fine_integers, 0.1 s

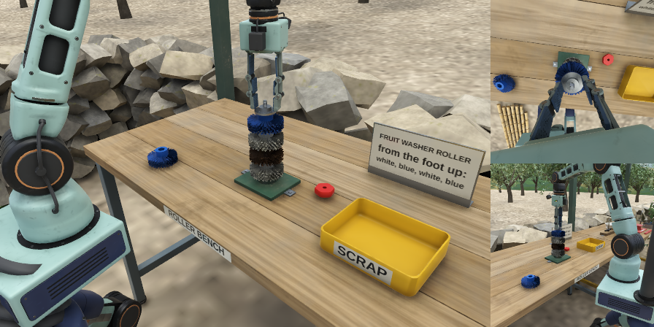R 494 -195 235, 0 1 -100, 17 -99 -1, 46. Base. Camera -227 -634 523, 72 51 -48, 55 -83 -5
49351,-19468,23520,-31243,-2698,-64,4600,0,0,0

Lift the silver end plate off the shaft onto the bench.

49345,-19439,23521,-31243,-2701,-65,1598,-6,4,0
